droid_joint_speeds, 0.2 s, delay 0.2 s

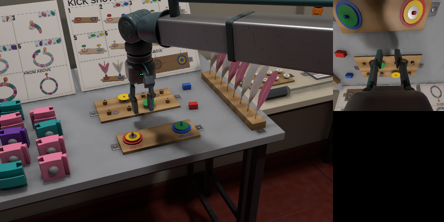R joints -28 82 203 169 0 -82 28, 774 391 52, 0 0 -100, 0 100 0, 31. Torso joints 691. Base. Camera -84 603 585, 81 -26 -53, -33 -94 -3

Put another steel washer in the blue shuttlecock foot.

[0.10, -0.01, 0.080, 0.082, 0.00, 0.01, -0.10, 0.67, 0.000, 0.000, 0.000, 0.00]
